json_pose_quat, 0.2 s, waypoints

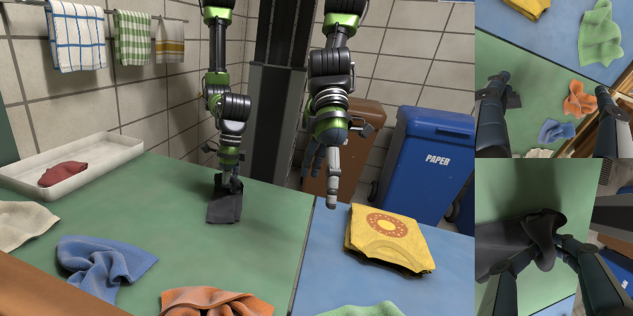R 430 13 859, -40 -7 -91, -90 -13 41, 9, tips 0 -23 145, 12 2 147, -12 3 146. L 614 270 1012, 13 5 -99, 93 34 14, 126, tips 0 75 145, 12 -74 147, -12 -74 147. Base. Camera 1111 264 1273, -86 -29 -43, -36 93 8
{"right": {"position": [0.430, 0.013, 0.859], "rotation": [0.161, 0.739, -0.640, -0.135], "gripper": 0.009, "thumb": [0.000, -0.023, 0.145], "index": [0.012, 0.002, 0.147], "middle": [-0.012, 0.003, 0.146]}, "left": {"position": [0.614, 0.270, 1.012], "rotation": [0.038, 0.570, 0.819, 0.058], "gripper": 0.126, "thumb": [0.000, 0.075, 0.145], "index": [0.012, -0.074, 0.147], "middle": [-0.012, -0.074, 0.147]}, "base": [0.000, 0.000, 0.000]}

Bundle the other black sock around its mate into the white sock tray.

{"right": {"position": [0.449, 0.017, 0.855], "rotation": [0.244, 0.737, -0.598, -0.198], "gripper": 0.000, "thumb": [0.000, -0.015, 0.142], "index": [0.012, -0.007, 0.143], "middle": [-0.012, -0.005, 0.142]}}
